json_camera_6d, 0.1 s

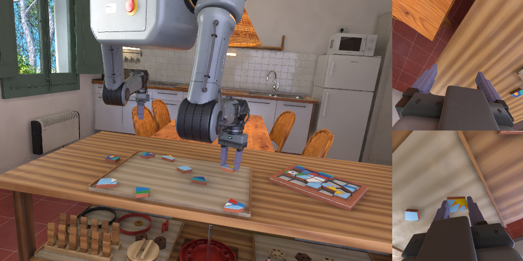R 125 126 1018, -8 97 23, 82 19 -53, 45. L -304 -84 1505, -7 97 23, 26 24 -93, 94. Base. Camera 423, 7 -97 -23
{"right": {"position": [0.125, 0.126, 1.018], "rotation": [0.563, -0.151, 0.813, 0.823, 0.194, -0.534], "gripper": 0.045}, "left": {"position": [-0.304, -0.084, 1.505], "rotation": [0.963, 0.005, 0.271, 0.262, 0.240, -0.935], "gripper": 0.094}, "base": [0.000, 0.000, 0.000]}

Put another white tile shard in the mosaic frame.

{"right": {"position": [0.175, 0.132, 1.010], "rotation": [0.585, -0.147, 0.798, 0.808, 0.195, -0.556], "gripper": 0.041}, "left": {"position": [-0.304, -0.084, 1.505], "rotation": [0.963, 0.005, 0.271, 0.262, 0.240, -0.935], "gripper": 0.094}, "base": [0.000, 0.000, 0.000]}
